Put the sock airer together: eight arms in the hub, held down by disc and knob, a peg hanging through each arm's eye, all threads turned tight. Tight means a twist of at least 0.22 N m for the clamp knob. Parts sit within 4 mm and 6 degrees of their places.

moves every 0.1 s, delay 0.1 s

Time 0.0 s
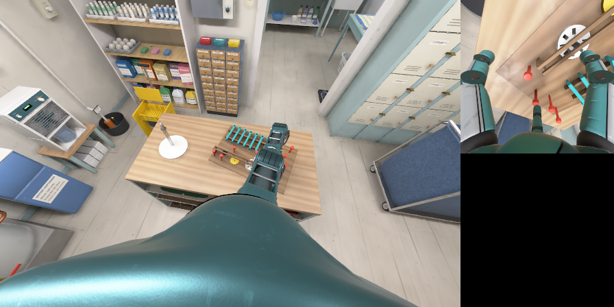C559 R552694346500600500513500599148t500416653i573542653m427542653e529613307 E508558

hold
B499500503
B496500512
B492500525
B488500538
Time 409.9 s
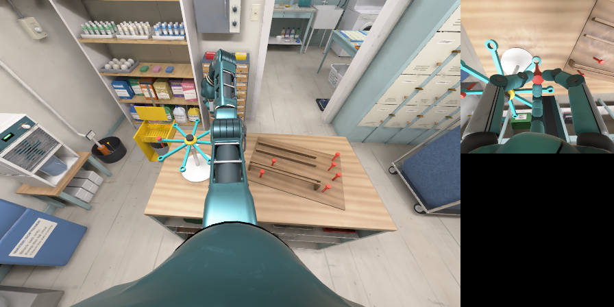C553 R480615398503600498581496442017t500484651i516509652m486508652e495580327 E503552

R500521500i494495496m506495496
R501527500i494495496m506495496
R501529501i494495497m506495497
R499527501i494495497m506495497
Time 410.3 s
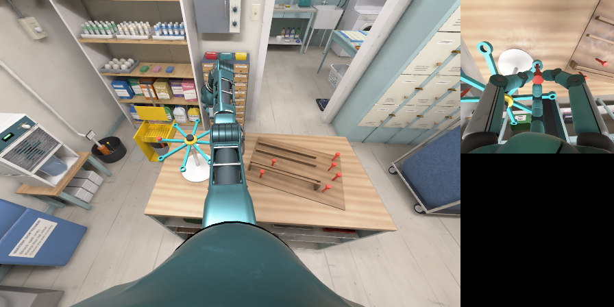C553 R480625398504600498581496442017t500484651i516509651m486508652e495586326 E503552

R499519500i494495497m506495497
R499510500i494495497m506495497
Ri494494497m506495497
Ri494494497m506495497
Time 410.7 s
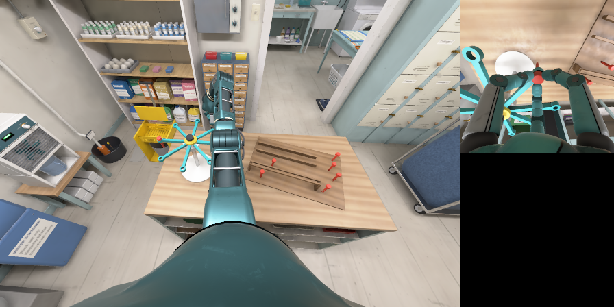C553 R480632399504600498581496442017t500484651i516509651m486508652e495588325 E503552

R501500500i494494497m506495497
Ri494494497m506495497
R500500500i494494497m506495497
Ri494494497m506495497
Rt500502499i497497498m503497498
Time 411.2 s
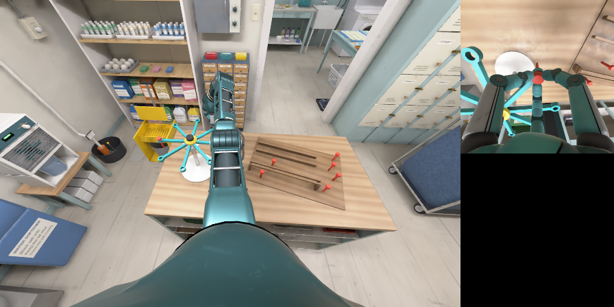C553 R480632399504600498581496442017t500484651i516509652m486508652e495588325 E503552

Rt500501500i500500499m501500500
Rt500499500i501501500m499501500
Rt500498500i501501500m498501500
Rt500498500i502501500m498501500
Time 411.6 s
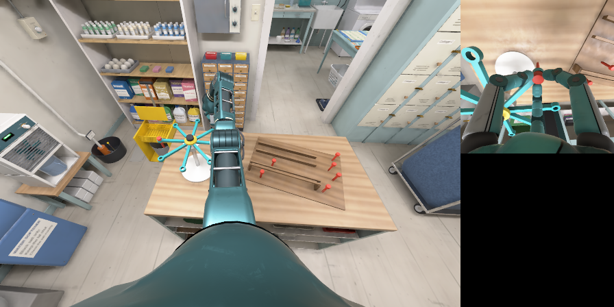C553 R480632399504600498581496442020t500483652i517510652m484509652e495588325 E503552

Rt500497500i502501500m498501500
R500498500t500495500i504502500m495503500
R500496500t500495500i503501501
R501490500
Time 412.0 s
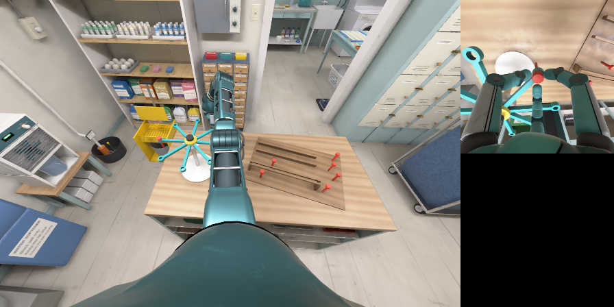C553 R480632399504600498581496442027t500479652i520511652m481511652e495588325 E503552

R504482500t500498501
R517484498500501500500
R537496493500502500500
R551511485500504501500
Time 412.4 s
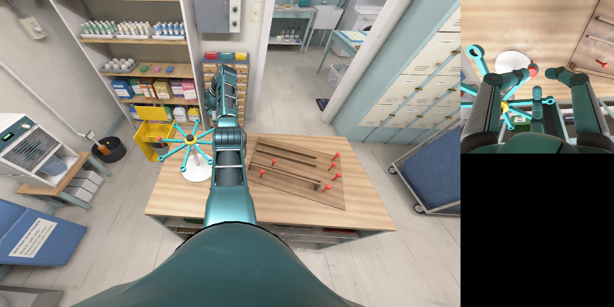C553 R488626398504600499580496440032t500476653i521512652m479512652e500588325 E503552

R556522478500506501500
R554529472500507501500
R550532468500507501500
R546533465500507500500
